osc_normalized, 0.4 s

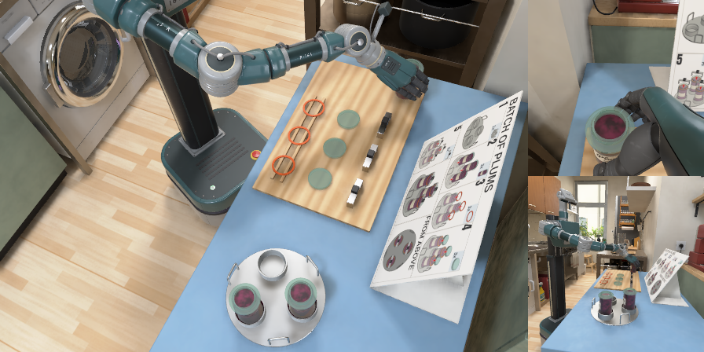R 579 353 83, -6 55 -83, 99 11 0, 79, tips 15 0 125, 21 93 126, 4 94 126, -12 94 121, -28 95 107. Camera 1069 -418 1052, -45 26 -85, 63 77 -10

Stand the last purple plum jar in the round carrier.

[0.000, 0.000, 0.000, 0.000, 0.000, 0.000, -0.44, 0.001, 0.039, 0.000, 0.000, -0.037, 0.000, 0.000, -0.039, 0.000, 0.000, -0.042, -0.002, -0.001, -0.038, 0.012]
